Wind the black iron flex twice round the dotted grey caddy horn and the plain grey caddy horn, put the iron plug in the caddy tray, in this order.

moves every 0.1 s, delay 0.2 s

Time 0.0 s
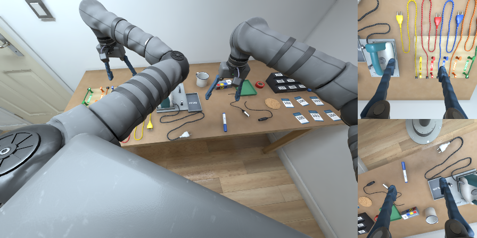C556 R552602351500600500400500507124e609548290 L430600384500600500400500507124e498555339

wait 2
L499499500
L496498500500500501500
L493497500501499502500
L490495500501498504500
L487493500502498505500e496509502
L484491500502498506500e494511502
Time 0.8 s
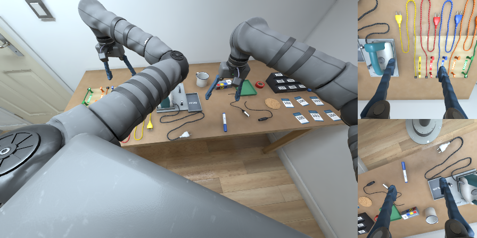C556 R552602351500600500400500507124e609548290 L428599384498600501400498506124e497555339

L481489500502498507500e493513503
L478487500503497508500e492513503
L477485500503497509500e491514503
L475482500503497510500e490516503
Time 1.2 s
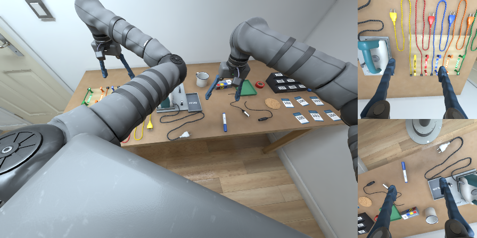C556 R552602351500600500400500507124e609548290 L423596384491600503400491503124e495559340

L474479500504497512500e489518503
L473477499504497513500e488520503
L473474499505497515500e488522502
L474472499504498516500e486524502
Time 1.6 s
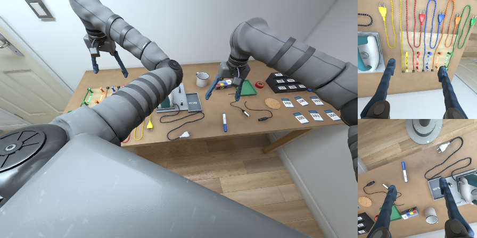C556 R552602351500600500400500507124e609548290 L415590384479598506402479499124e492564341

L475469500505498517500e484525501
L478466501505499518500e483527501
L480464501505499519500e482528500
L484462501505500521500e481530499
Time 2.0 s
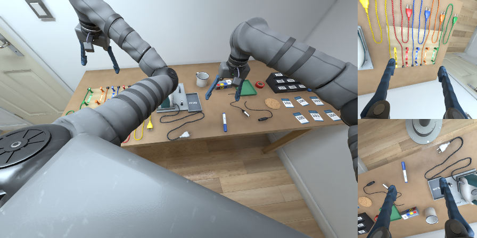C556 R552602351500600500400500507124e609548290 L407580383462592510407463495124e487571342

L488461502505501522500e480531497
L494460503505503523500e479533496
L501460504505504524500e477534494
L508461505504506525500e475535493
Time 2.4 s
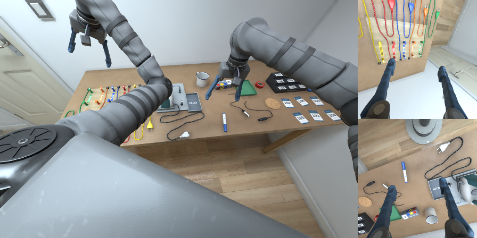C556 R552602351500600500400500507124e609548290 L402568384442580516418443493124e481580341

L515463507503507527500e474536491
L520466507501509529500e470537489
L524470508497511531500e466538487
L526475506490512535500e459540485
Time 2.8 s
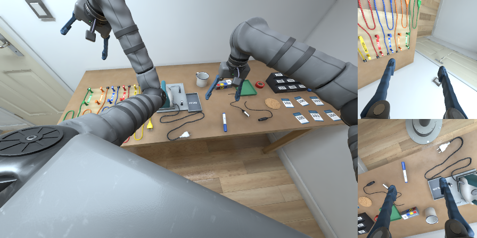C556 R552602351500600500400500507124e609548290 L406556386423560523437422496124e473592339

L524481504481511542500e448541482
L520487500469508550500e435542478
L514492497458503557500e422540474
L509496495449495561500e414533471
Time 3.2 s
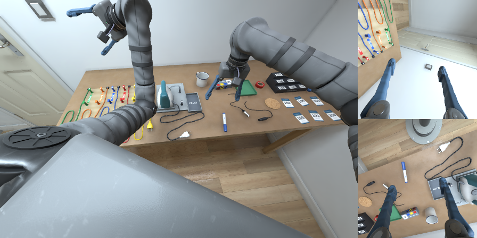C556 R552602351500600500400500507124e609548290 L413549387408528527476404515124e459604333

L507498492444486564500e410524468
L509497489444477567500e408514465
L514493485448467571500e407505463
L525487480456458576500e407494461
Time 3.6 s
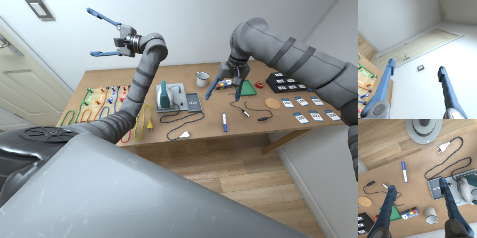C556 R552602351500600500400500507124e609548290 L416547385405474517531432566124e432614324

L544484476468450584500
L569489476481446592500
L590506483493447598500e417461466
L597529497500451597500e426453472
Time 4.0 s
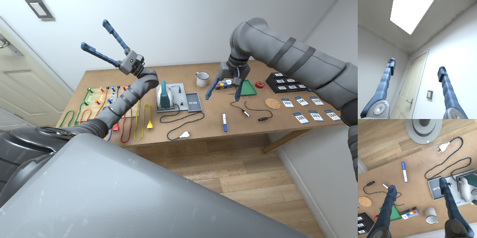C556 R552602351500600500400500507124e609548290 L427543378453412505521494598124e403611312

L589549514503455591500e436447480
L570557530505458581500e445441488
L550552542506459570500e453434495
L532538551506460558500e460429501
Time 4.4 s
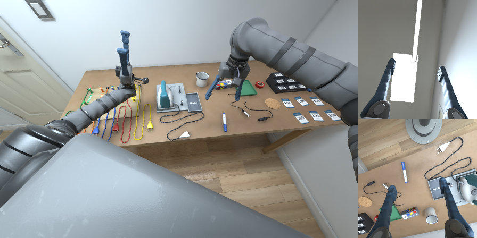C556 R552602351500600500400500507124e609548290 L455553379547412505474492596124e382596305

L521521554506462548500e466423504
L514509553504464541500e472420505
L509505548501467537500e478420504
L505509540498470535500e483421501
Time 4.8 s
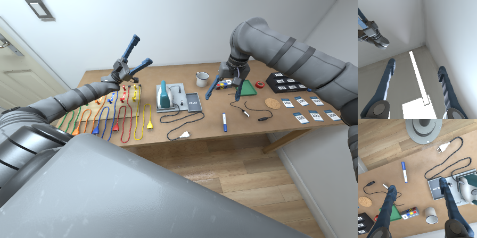C556 R552602351500600500400500507124e609548290 L465563394581449528450464578124e372575306

L501517532495474536500
L496528522493477537500
L490538512490481540500e495426493
L484548499488484541500e498429489
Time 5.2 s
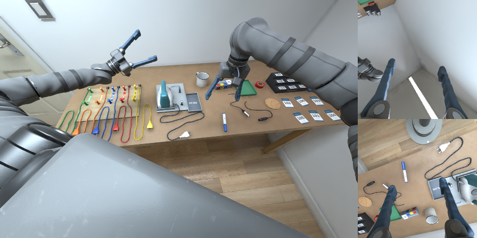C556 R552602351500600500400500507124e609548290 L466568406582481554445445564124e367552306

L475553487485488542500
L466557474482491541500
L457555463478493539500e501444474
L452548457477493532500e498458469
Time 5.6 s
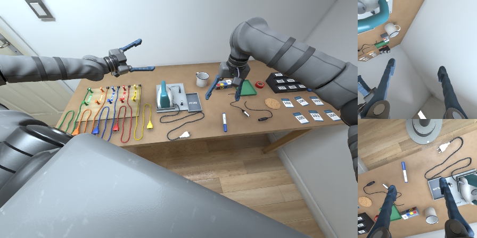C556 R552602351500600500400500507124e609548290 L459583404571524566463434565124e366531302

L454536458478493522500e495474467
L462524464481493512500e492490470
L472516471484494505500e490503473
L480511476486494501500e489511477
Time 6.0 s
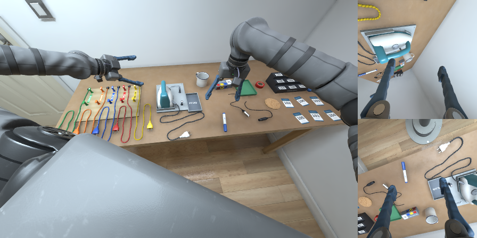C556 R552602351500600500400500507124e609548290 L445596391555557561476441577124e365520292

L486510479487495499500e489516480
L490509480488496498500e490518482
L493509480488497497500e491519484
L496508479488497496500e492519485
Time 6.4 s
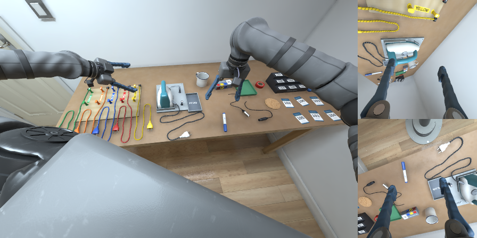C556 R552602351500600500400500507124e609548290 L439600384551566555471453583124e362524285

L499508478489498496500e493520487
L502507478489499496500e493520488
L505507478490500496500e494520490
L507506478490501496500e495520492
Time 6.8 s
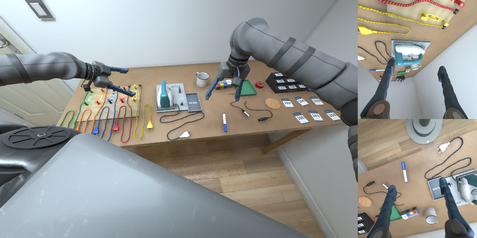C556 R552602351500600500400500507124e609548290 L438602377553570548467464587124e359530280

L508506478490502496500e496520493
L509505479490503496500e496519494
L511504479491503495500e497519495
L512503480492503495500e497518496
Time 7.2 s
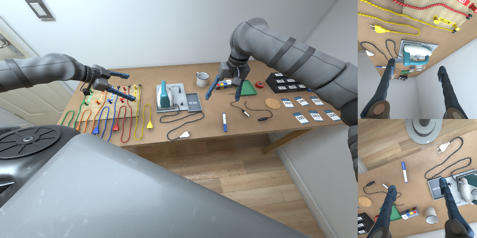C556 R552602351500600500400500507124e609548290 L440604370556572540467475591124e358536278

L512502480492504496500e498517497
L512502481493504496500e498517498
L512502482493504497500e499516499
L512501483494504497500e499515500
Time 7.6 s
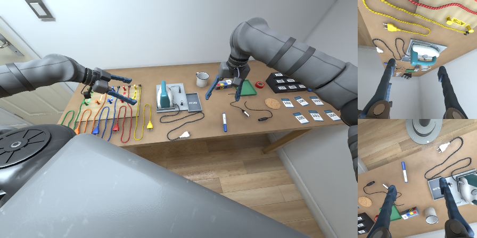C556 R552602351500600500400500507124e609548290 L444605364561573532469485594124e357541276

L511500484494505497500e500514501
L511500485495505497500e500513501
L510500486495504497500e500512501
L510499487496504497500e500511501
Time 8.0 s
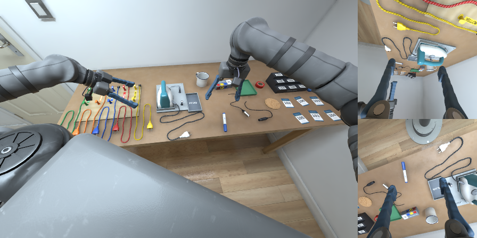C556 R552602351500600500400500507124e609548290 L447605359565572524473492596124e357546276

L509499489496504498500e500510501
L508499490497504498500e500508502
L507499491497503498500e500507502
L506499492497503498500e500506501
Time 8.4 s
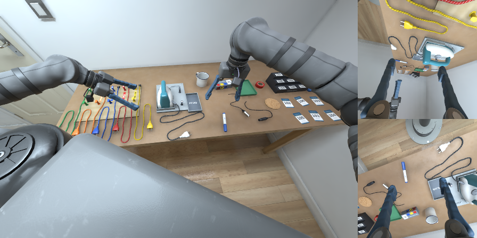C556 R552602351500600500400500507124e609548290 L450605355567572518477496597124e357549277

L505499493e500506501
L504499494498502499500e500505501
hold
L502500497
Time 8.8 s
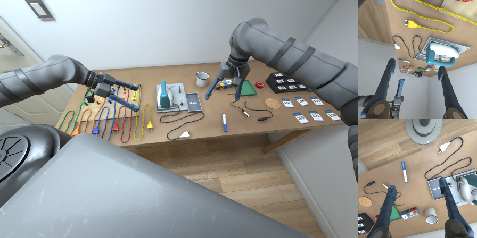C556 R552602351500600500400500507124e609548290 L452605353569571515480499598124e357551277

hold
hold
hold
R498501499500497500460
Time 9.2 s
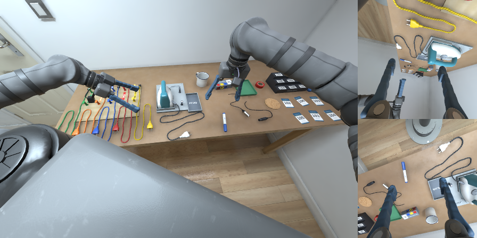C556 R552602351500600500400500507124e609548290 L453605352569571514480500598124e357551277

R489507494500482501460
R478514488499465503460
R469519484499451504500e490535504
R465520482499444505500e487540504
R464521481500441505500e484543503
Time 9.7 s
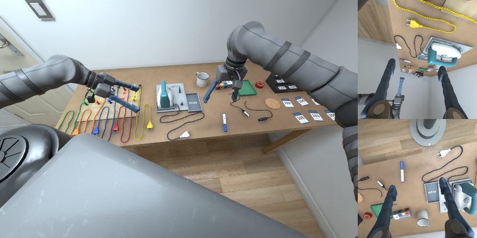C556 R547605348498600499402498478124e607553291 L453605352569571514480500598124e357551277

R464521481501441506500e483543502
R464523480502441506460e481545500
R464524480503441507474e479546499
R463529480503441507500e475551496
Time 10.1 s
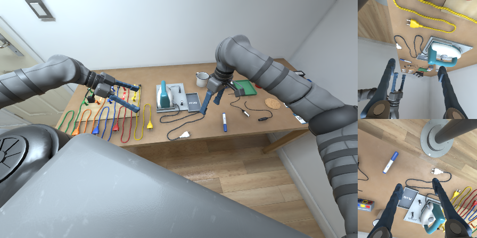C556 R536612342493600497435493424084e602567292 L453605352569571514480500598124e357551277

R463534481504442507500e472555493
R464544481504444507500e468562487
R467552483505448507500e465566480
R471556484505454506500e465566475
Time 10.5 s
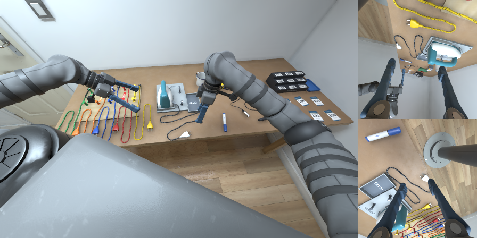C556 R524622336488599494493493400061e594584290 L453605352569571514480500598124e357551277

R476553487505461506500e466560473
R484539491503473504500
R491522495
hold
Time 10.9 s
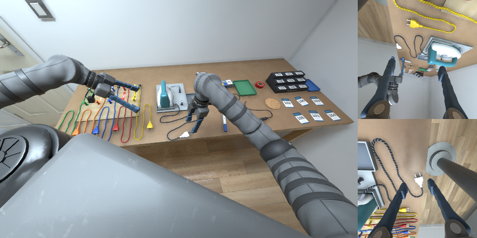C556 R516638332484598492538499408061e584602283 L453605352569571514480500598124e357551277

hold
hold
hold
R497511498501502500486
R495521496
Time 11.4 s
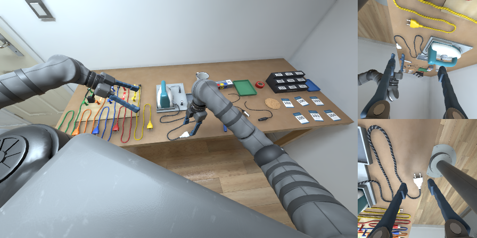C556 R515641332484598492543500410061e582604282 L453605352569571514480500598124e357551277

R493530495500503500500
R493531495e485523483
R494530496
R495526497
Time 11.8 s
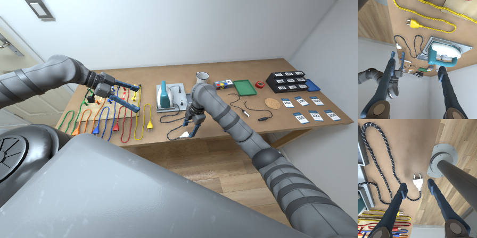C556 R514647331484598493541500409057e579610278 L453605352569571514480500598124e357551277

R497518499
hold
hold
R500501500501500500460
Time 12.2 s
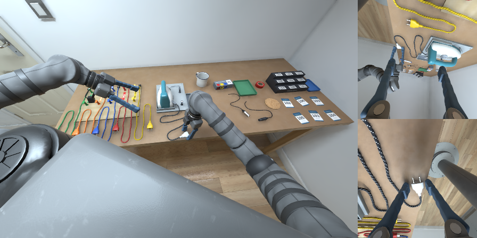C556 R512654330484598492540500408047e576614274 L453605352569571514480500598124e357551277

R500500500501500500460
R500500500500500500460
R500500500500500500460
hold
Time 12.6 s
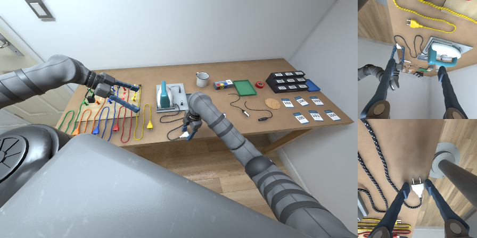C556 R512655330484598493540500408034e576614274 L453605352569571514480500598124e357551277

hold
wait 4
R500479500
R500459500
R500440501500501500500e520461531
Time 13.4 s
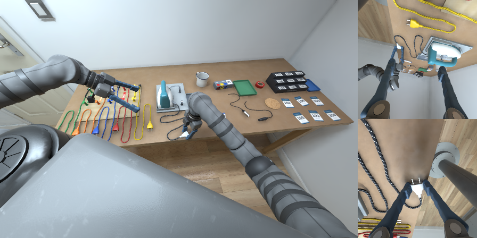C556 R512655330484598493540500408033e576614275 L453605352569571514480500598124e357551277

R498434500500503500500e520453534
R497430500500508499500e520447535
R496428500501513499500e519441535
R494427501501519499500e518436533
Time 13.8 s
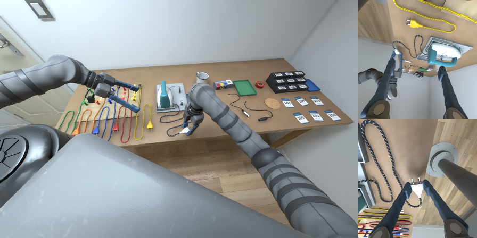C556 R512638330484599495538501408033e583601284 L453605352569571514480500598124e357551277

R493426501502524500500e516432530
R491424502503528501500e513428527
R491422502504532501500e510425524
R490421502504534502500e507422520
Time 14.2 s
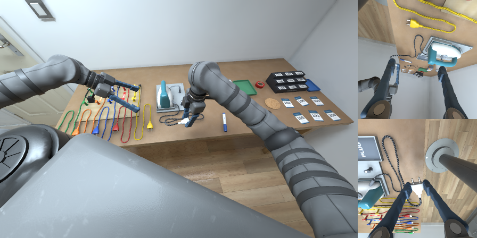C556 R510615330485599501519503402033e588581294 L453605352569571514480500598124e357551277

R490420502504536503500e504418515
R489418503504536504500e502416510
R490416503505535505500e499415504
R490415503505533506500e497415499
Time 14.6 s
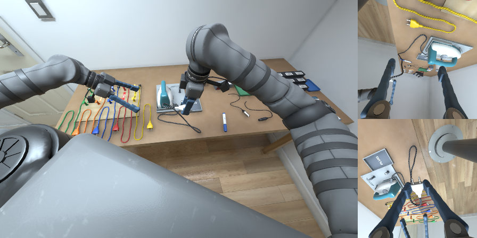C556 R507590331485598511482508402033e590555300 L453605352569571514480500598124e357551277

R490414502505531506500e495416493
R491414502505530507500e492418488
R490413502504530507500e490421483
R491413502505529508500e488424478
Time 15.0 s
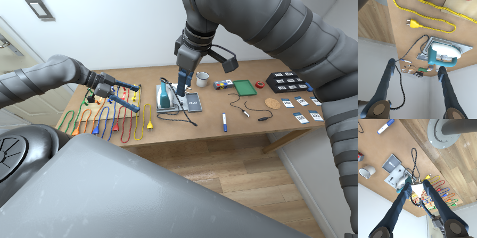C556 R504564332486597521448511415033e588529299 L453605352569571514480500598124e357551277

R491413502505529509500e485427474 L500503499500500500460
R491413502505529510500e483431470 L503521495500497500460
R490413502505529510500e480435467 L506542489500494501460
R490413502505528511500e476439465 L508559485499491501500
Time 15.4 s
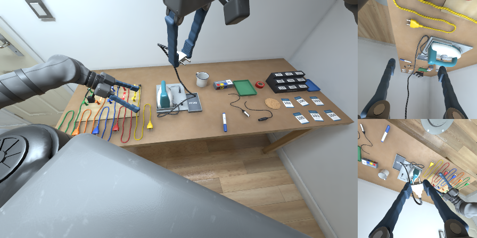C556 R501536333486594531423509437033e584505291 L453605352569571514480500598124e357551277

R491417502506527511500e475445465 L508563483500491501500
R494439501505519508500 L506547487500493501500
R497465500503511505500 L504527492
L502511497500498501460
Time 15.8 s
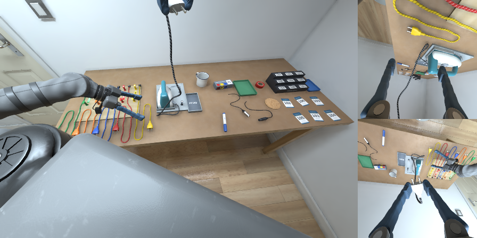C556 R499510334487591539407502464033e576487281 L455622348567571519472500596117e357551277

R500496501 L501504499500499501461
L500501499
L499500500500500500500
hold
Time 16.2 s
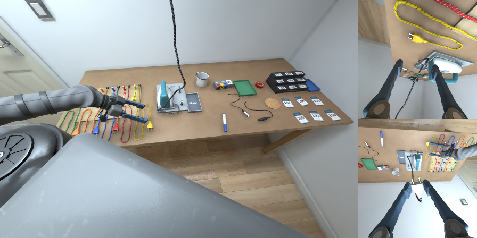C556 R498504334486590541405500469033e575485279 L456627347566572521470500595084e357551277

L500500500
hold
hold
hold
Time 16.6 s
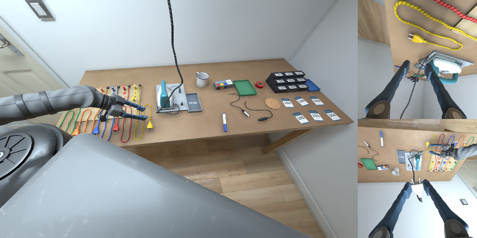C556 R498504334486590541405500469033e575485279 L456626347566572521470500595045e357551277

hold
hold
hold
hold
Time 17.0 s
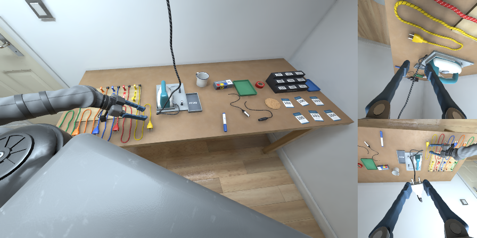C556 R498504334487590541405500469033e575485279 L456626347566572521470500595045e357551277

hold
hold
hold
hold
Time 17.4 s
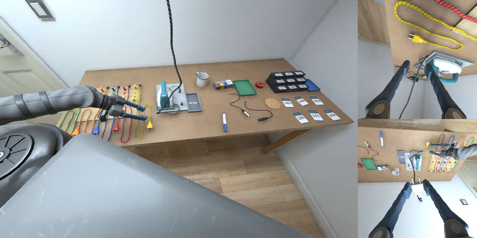C556 R498504334487590541405500469033e575485279 L456626347566572521470500595045e357551277

hold
hold
hold
hold
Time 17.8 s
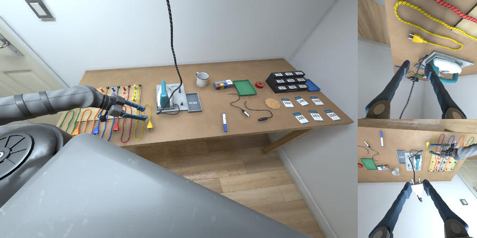C556 R498504334487590541405500469033e575485279 L456626347566572521470500595045e357551277

hold
L518497510500499500500
L536496520500498501500
L552498527
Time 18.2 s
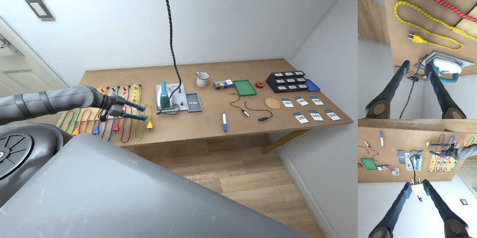C556 R498504334487590541405500469033e575485279 L456626347566572521470500595045e357551278

L555504526
L546513520500499500500
L535520514
L521518508
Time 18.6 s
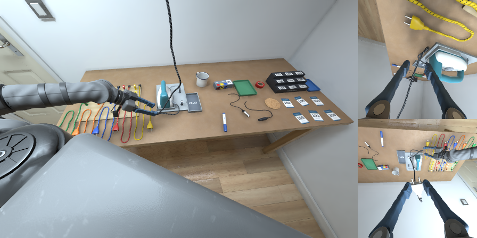C556 R498504334487590541405500469033e575485279 L472627355565573522468500595045e363550299

L511512503
hold
L501501500500500500460
L500500500500500500460
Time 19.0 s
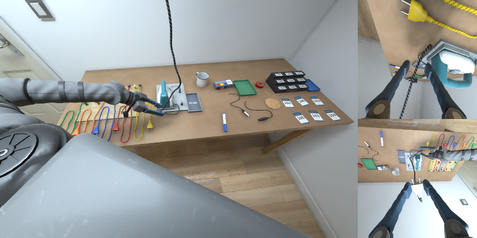C556 R498504334487590541405500469033e575485279 L478632357565572522468500595045e367551306

L500500500500500500460
hold
hold
L500500500500500500471
hold
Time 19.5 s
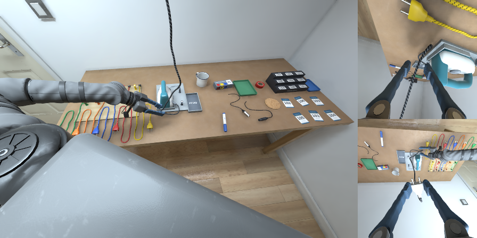C556 R498504334487590541405500469033e575485279 L478632357565572522468500595016e367551306

hold
hold
hold
hold
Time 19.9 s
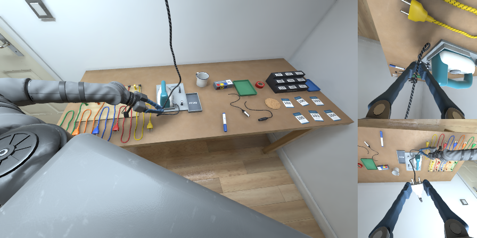C556 R498504334487590541405500469033e575485279 L478632357565572522468500595005e367551306

hold
hold
hold
hold
